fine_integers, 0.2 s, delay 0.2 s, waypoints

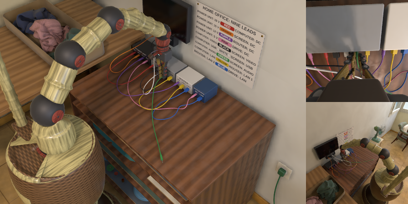R 744 105 742, -1 -1 -100, 0 -100 1, 8. Base. Camera -301 -990 2063, 46 53 -71, 73 -68 -2
74420,10512,74173,31338,-67,-85,823,0,0,0

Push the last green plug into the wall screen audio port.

74249,10485,74198,31302,-77,-172,1539,24,64,2
